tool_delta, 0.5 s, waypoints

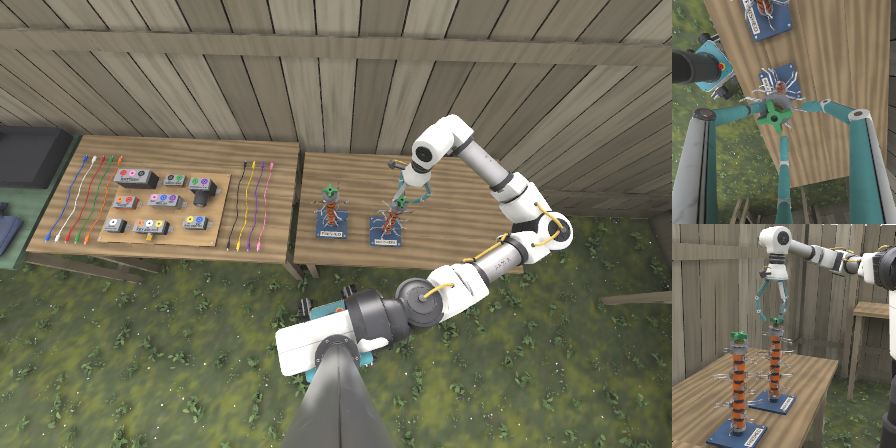R 241 826 419, 0 100 0, 76 0 65, 64, tips 0 -38 200, 33 19 199, -33 20 199. Base. Camera 1167, 0 93 36, 100 1 0

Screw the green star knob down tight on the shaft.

R498495499500500488472t500517500i487493501m513492501 B500500500
